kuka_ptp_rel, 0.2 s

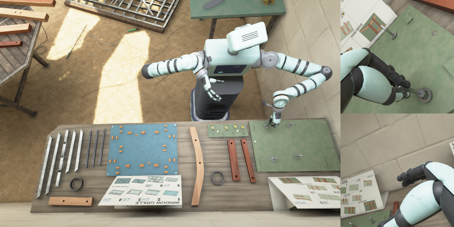R joints 75 90 -7 140 -114 72 -71, 376 -116 1271, 23 91 -35, 97 -25 -1, 81, tips 13 -10 103, 18 89 104, 3 90 105. L joints 64 88 -54 139 81 -91 108, 443 266 933, -1 2 -100, -99 -13 0, 0, tips 12 -32 105, 20 -41 105, 6 -47 105. Torso joints 200. Base. Camera 830 -328 2136, -36 -5 -93, -1 100 -5

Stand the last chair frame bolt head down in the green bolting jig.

L: PTP_REL {A1 -0.76, A2 -0.29, A3 -0.33, A4 0.07, A5 -1.16, A6 0.29, A7 0.63}
